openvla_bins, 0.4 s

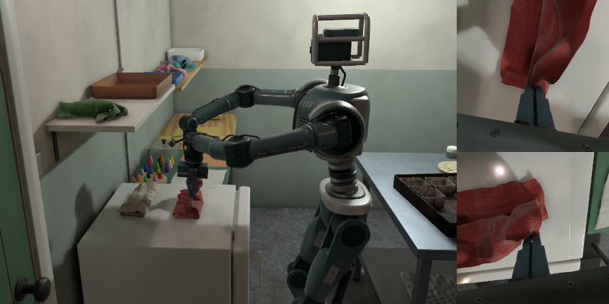R -129 82 1849, 15 94 30, -2 -30 95, 1. L -137 157 1672, -8 94 32, 100 7 3, 2. Base. Camera 773, 0 -95 -32

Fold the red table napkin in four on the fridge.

108 141 132 129 126 134 0 113 139 131 128 124 137 0 128 128 128
